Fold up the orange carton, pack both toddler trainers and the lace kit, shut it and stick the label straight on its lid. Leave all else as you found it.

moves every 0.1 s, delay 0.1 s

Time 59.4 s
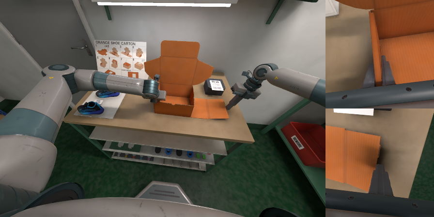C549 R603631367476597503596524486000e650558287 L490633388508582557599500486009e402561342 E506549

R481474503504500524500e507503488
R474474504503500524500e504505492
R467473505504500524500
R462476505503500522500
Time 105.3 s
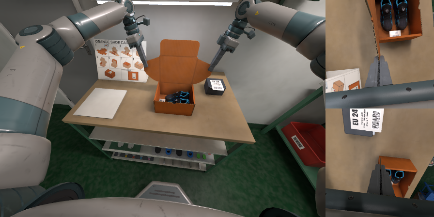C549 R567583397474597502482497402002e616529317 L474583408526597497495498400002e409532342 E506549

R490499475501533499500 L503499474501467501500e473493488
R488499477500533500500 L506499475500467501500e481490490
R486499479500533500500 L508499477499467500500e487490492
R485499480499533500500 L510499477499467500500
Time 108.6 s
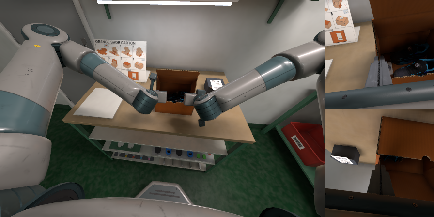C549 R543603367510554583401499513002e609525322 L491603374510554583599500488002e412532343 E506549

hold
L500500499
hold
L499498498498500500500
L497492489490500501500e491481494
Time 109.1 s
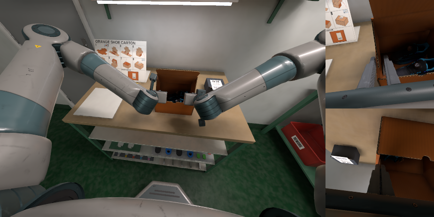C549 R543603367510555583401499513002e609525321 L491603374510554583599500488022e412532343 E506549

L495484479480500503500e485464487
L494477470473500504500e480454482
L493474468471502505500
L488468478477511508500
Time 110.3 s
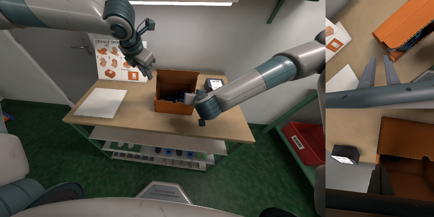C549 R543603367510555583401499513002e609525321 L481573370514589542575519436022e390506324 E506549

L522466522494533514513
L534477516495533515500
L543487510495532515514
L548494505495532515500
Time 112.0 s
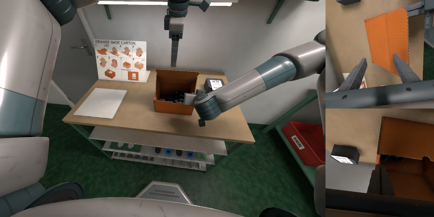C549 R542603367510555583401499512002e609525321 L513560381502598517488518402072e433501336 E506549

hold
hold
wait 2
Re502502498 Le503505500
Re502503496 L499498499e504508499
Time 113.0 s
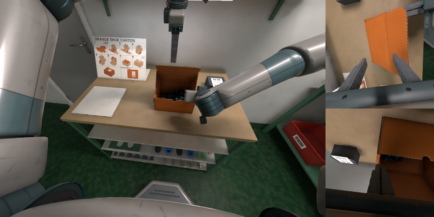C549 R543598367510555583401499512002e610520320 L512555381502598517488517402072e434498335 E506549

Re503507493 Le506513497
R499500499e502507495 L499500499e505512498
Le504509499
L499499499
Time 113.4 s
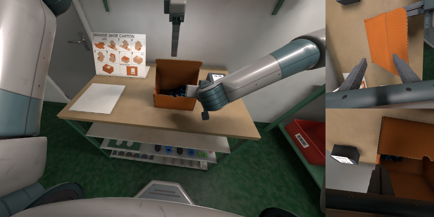C549 R543591367510555583401499512002e611516317 L512548381502598517488517402072e435496333 E506549

hold
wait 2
R500500500
R501500500 L501500499 B500501500
R503500500 L503500500 B499503500
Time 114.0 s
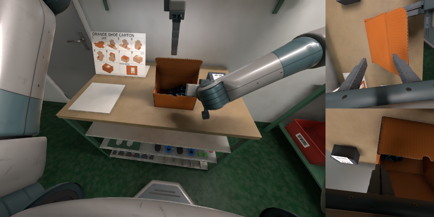C549 R543590367510555583401499512002e611515317 L512547381502598517489518402072e435496333 E506549

R506500501 L506500501 B498505500
R508499502 L507499501 B497508500
R511499502 L510498501 B497510500
R513499502 L512499502 B496512500
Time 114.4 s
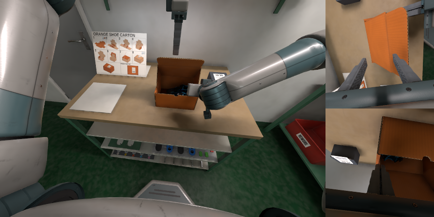C549 R545590368510555583401499512002e613516316 L515548381502598517488517402072e438496333 E506549

R514499503e516501490 L514499503 B495513500
R516499503e516502489 L516500503 B495514500
R516499503e518501488 L517499502 B495514500
R517499503e518503487 L518500503 B495515500
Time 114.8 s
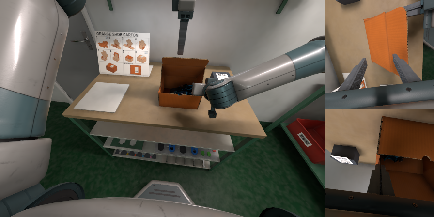C549 R550591369510555583401499513002e619516313 L520548383502598517489517402072e443497334 E506549

R518499504e519503486 L519500504 B494515500
R518499503e519504486 L518499504 B495515500
R517499503e518504486 L516499503 B495514500
R516499503e516504487 L515499503 B495514500
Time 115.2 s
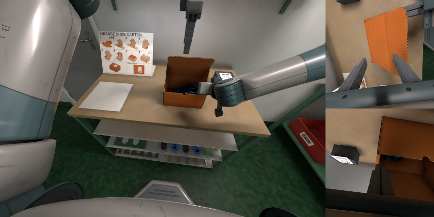C549 R557591371510555583401499512002e625517308 L526548384502599517489517402072e451498334 E506549

R514500503e514504489 L513499503 B496512500
R512499502 L512499501 B497510500
R510499501 L510499502 B497508500
R508499501 L508500501 B498506500
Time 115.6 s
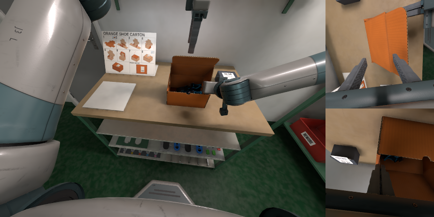C549 R562591372510555583401499512002e630518304 L531548385502598517489517402072e457499334 E506549

B499503500
R502499500
hold
L500499499
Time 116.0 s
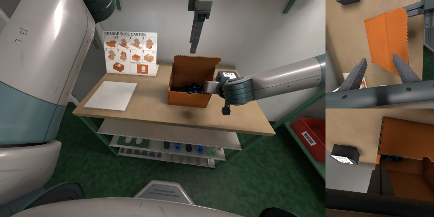C549 R563591372510555583401500512002e632518302 L533548386502598517489517402072e459499333 E506549

hold
hold
hold
R499499499500500500500e503505500
Re507516500
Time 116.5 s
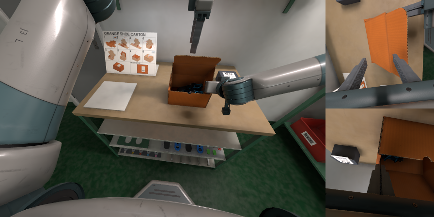C549 R563591372510555583401500512002e632518302 L533548386502598517489517402072e459499333 E506549

Re511528500
Re514537500
R499499499e513539500
Re512541500
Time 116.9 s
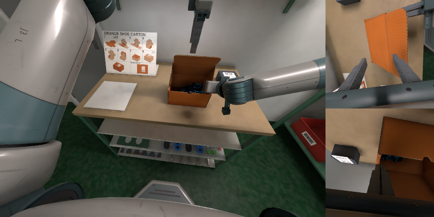C549 R563590372510555583401500512002e634525302 L533548386502598517489517402072e459499333 E506549

Re511540499
Re509542499
Re509541498
Re507539498
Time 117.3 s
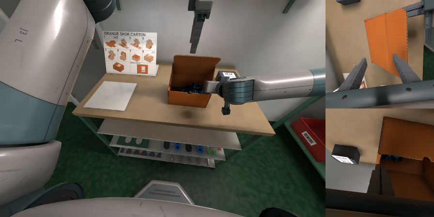C549 R563590372511555583401500513002e638538302 L533548386502598517488518402072e459499333 E506549

Re505539498
Re503536498
hold
hold
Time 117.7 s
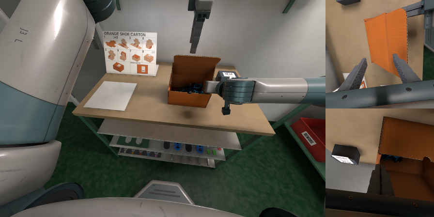C549 R563591372511555583401500512002e639550302 L533548386502598517489518402072e459499333 E506549

hold
hold
L498505492
L497511485500501500500
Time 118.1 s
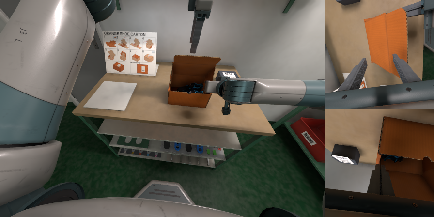C549 R563590372510555583401500512002e639553302 L533548386502598517489518402072e459499333 E506549

L496517480499501500500
L496519480
L497523482498500500500
L497528485498500500500
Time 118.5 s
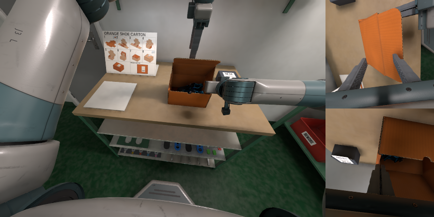C549 R563591372511555583401500513002e639553302 L532553380502599517488517402071e455500334 E506549

L497532490497500500500e495513508
L498534495e497516509
L499532502498500500500e501517509
L500529506498500500497
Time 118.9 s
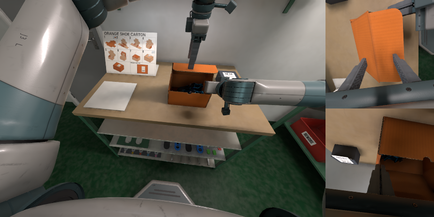C549 R563591372510554583401500512002e639553302 L532563377502599514488514402072e452503337 E506549

L500525510498500500500
L500522512
L500520513504500500500
L500516512509500499486
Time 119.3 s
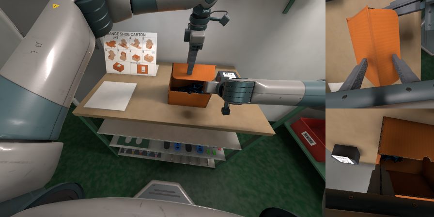C549 R563591372511555583401500513002e639553302 L532571380502599511488511401069e452509339 E506549

L500512511516500498500
L499508511520500498490e487491497
L499504508516500498485
hold
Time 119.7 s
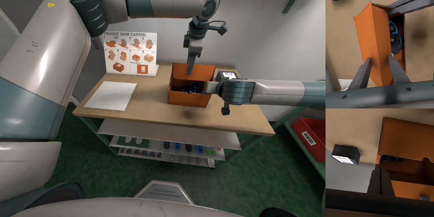C549 R563591372511555583401500513002e639553302 L533575384503596529488529405042e450508339 E506549

L499502501503500499497
hold
hold
R498498499500499500518
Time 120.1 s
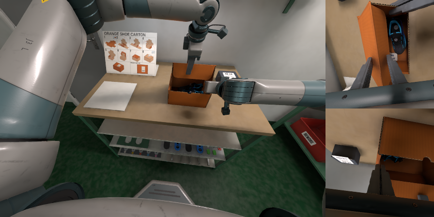C549 R563591372511555583401500513002e639553302 L533575384505594534488534407039e448506339 E506549

hold
hold
R499500499500500501500
R499499498498500501500
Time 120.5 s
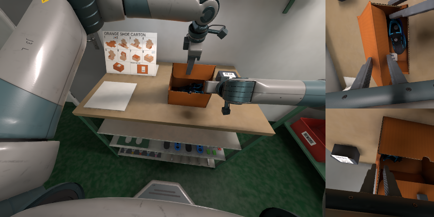C549 R563590372510555583401500512020e639553302 L533575384505594534488534407039e448506339 E506549

R499493489489500502500
R497485479479500502500
R496479470469501504500e494469504
R494476465463501504500
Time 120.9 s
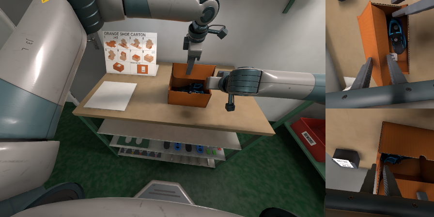C549 R563588368509566574401500512020e639549301 L533575384504594534488534407039e448506339 E506549

R508478469467500504500 L498506498505500500500
R531483479 L497512493512499499500
R546490489492495497500 L497518489519499498500
R545495496501489488500 L498521486522500497500
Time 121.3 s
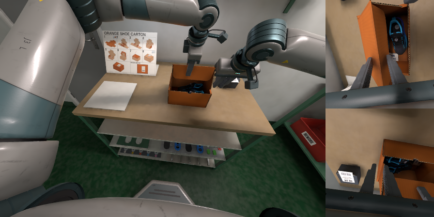C549 R568581359506587549401500512020e640540299 L533577383505591541489541410039e448506338 E506549

R536497500505483481500 L498523486522500497500e502494497
R529499503506480477503 L497524487522500497500
R527500505507479476500 L497524489522500497500
R527501506507479476500 L497524491522500497500
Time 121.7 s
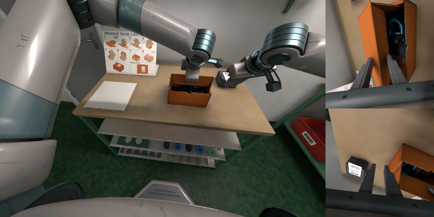C549 R581581360514582555402520494023e647541290 L532585379508577564491564424039e447503337 E506549

R527502507507479476500e514505479 L498520491509500499500
R526503509507479476504e513504478 L497513489489500502512
R525504510507479476500 L497505488470500504500
R524505512507479476503 L497500486460500505518
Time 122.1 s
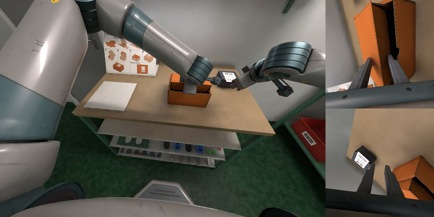C549 R590582363520573566416548473027e651542283 L531592376508573568490569428052e451506338 E506549

R522506513507479476500 L498498485457500504500
R522508515507479477503 L498497483457500504515
R521508516507479477500 L499499483461500503500
R520508517507479477503 L499502483467501503512
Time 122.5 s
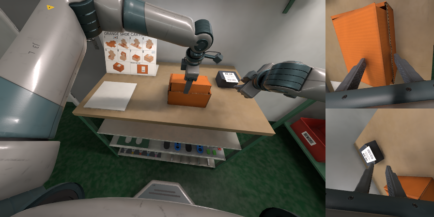C549 R598585368521561576441570460033e656546275 L531591372502596527488527404078e446509340 E506549

R519509517507479476500 L499509486476501502500
R519509517507479476500 L499515490e509519506
R520510518507479478500 L498518494
R522510520506481480500 L498518497
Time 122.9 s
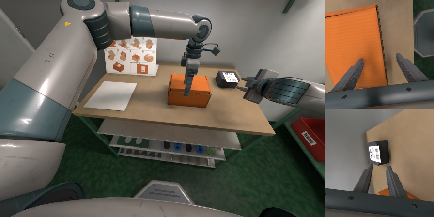C549 R605588374517549585474586455036e660550265 L531594368500600500487500401090e449518343 E506549

R519509517505486485500 L498514498
hold
hold
hold
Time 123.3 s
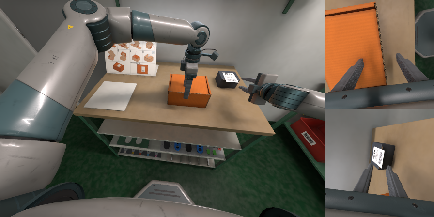C549 R611592379511543590495590458036e662553259 L531598368500600501487501401090e449520344 E506549

hold
R501506513500500500500 L498485505
R502513525 L496468512500500500481
R503519535e492505527 L494460528501500500500
R502520537e490505529 L491464541502499500460e509491496
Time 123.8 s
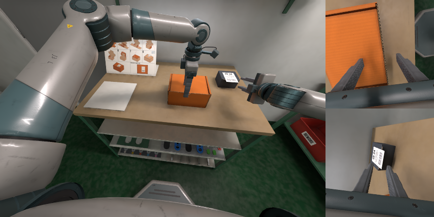C549 R612593383511543590495590458036e662554261 L530594369500600501487501401088e449519343 E506549

R503518537e489505530 L490472551502499500476e514498497
R503516538e488506530 L490477552502500500500e518501498
R503512535e488505528 L492485537502500500500
R503508530e490503523 L495492519
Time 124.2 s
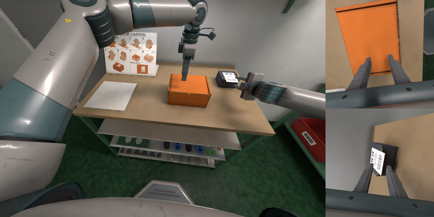C549 R613600396511543590495590458036e658555270 L528584385501600502488503401047e452516342 E506549

R501504519
hold
hold
R499498499501500500464
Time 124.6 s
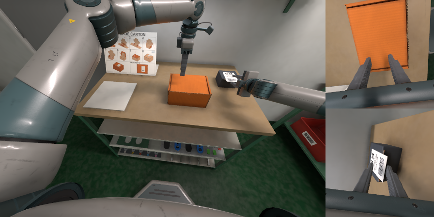C549 R614603404511543590495590458036e656556276 L527581390500600504488504401047e454516342 E506549

L499499499
hold
hold
hold
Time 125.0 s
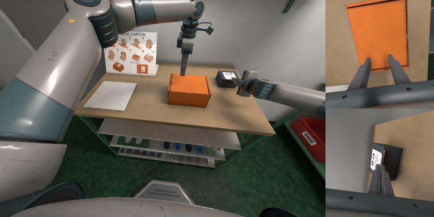C549 R614602404511542590495591458000e656556276 L527581390500600504488504401047e454516342 E506549

hold
R497484482
R495467466
R493448455
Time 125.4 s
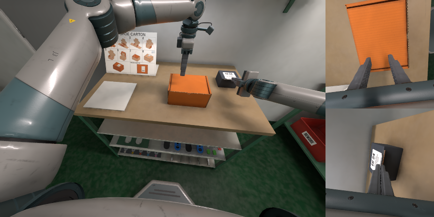C549 R614602403511542590495591458000e656556275 L527581390500600504488504401047e454516342 E506549

R488443457
R474449466e503479492 Le504503501
R457460475
R441474482
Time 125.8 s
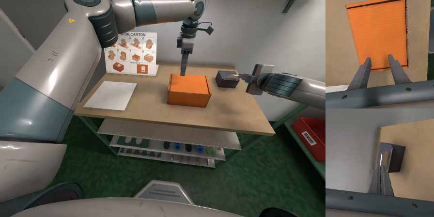C549 R610585390511542590495591459000e660550267 L527581390500600504488504401047e453516342 E506549

R433483487
R429489490e473490555
R429491491
R428492491
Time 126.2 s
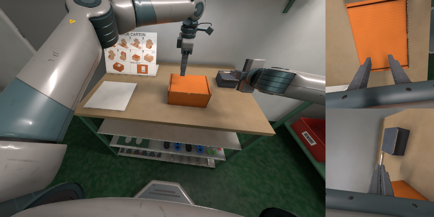C549 R590578384511542590495591458000e654546279 L527582390500600504488504401047e454516342 E506549

R429493491
R428494490e449491562
R429496489e443491560
R429500486e440494557
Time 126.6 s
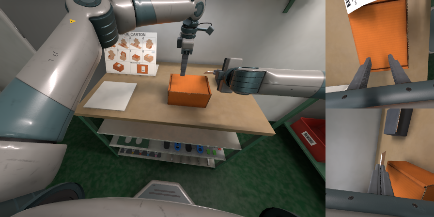C549 R566576382511542590495591458000e640543299 L527582390500600504488504401047e454516342 E506549

R434505484e440500551
R453505487
hold
hold
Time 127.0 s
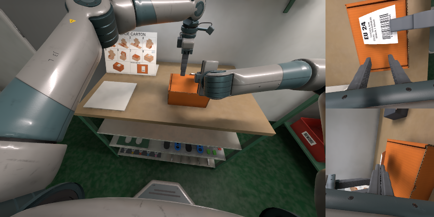C549 R545577377511542590495591458000e621541317 L527581389500600504488504401047e454516342 E506549

hold
R499499499
hold
R498503500
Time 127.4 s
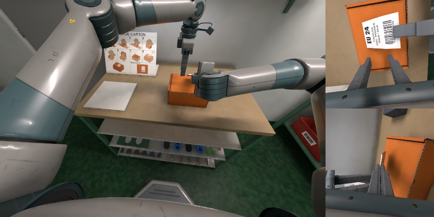C549 R543577377511542590495591458000e619542318 L527582389500600504488504401047e454516342 E506549

R498509500
R498515500
R498517499
R498518498
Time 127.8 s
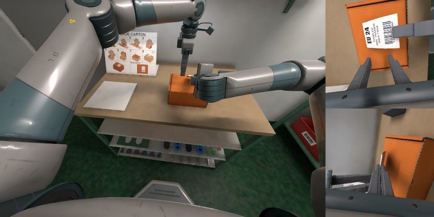C549 R543580377511542590495591458000e619543319 L527582390500600504488504401047e454516342 E506549

R499517496
R498517495 L507501498
R499517494 L521504496
R498517493 L533510495
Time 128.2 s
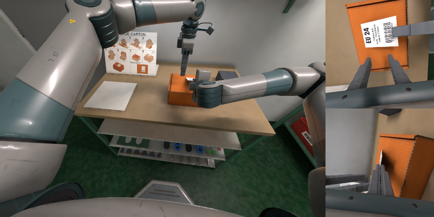C549 R542586376511542590495591458000e619548319 L527582390500600504488504401047e455516342 E506549

R499517493 L539515494
R499515494 L535522495
R499511496 L527530495e528520498
R499507498 L516533497e517519500
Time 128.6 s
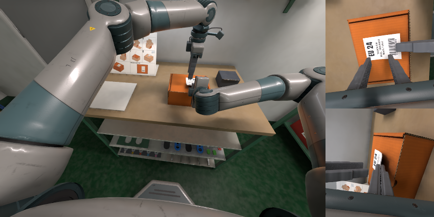C549 R542592374511542590495591458000e618553320 L539586388500600504488504401047e466521341 E506549

L507530498
R498500498499500500510 L501521498
L499511498
R498499498
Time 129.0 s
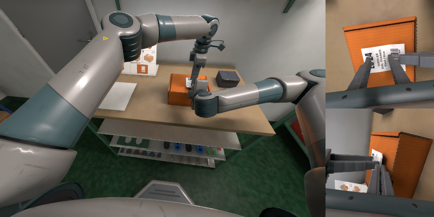C549 R542594374511542590495591458010e618554320 L544597388500600504488504401047e470526341 E506549

R499499498500500500500
R498497492497500500500e499493501
R496492482493500501500e498476501
R503484476485500502500e508457493 L499499499
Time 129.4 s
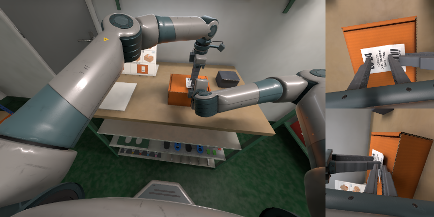C549 R542594374511543590495590458009e618554320 L544597388500600503488503401047e470526341 E506549

R517474478477500502500e524449479 L499490499
R539467486472501503530e546449459 L498485492
R560460493471500504500 L497485480
R577457498474500504540 L496497475
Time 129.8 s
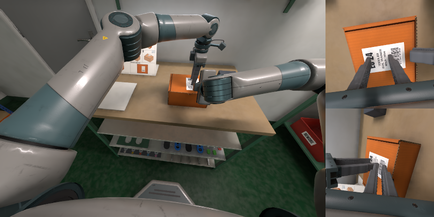C549 R547588368510561578493579439022e624539314 L544595387500600504488504401047e470525341 E506549

R587458502479500504540 L496511480
R575468503485500503500 L498518490
R547481502
L498506499
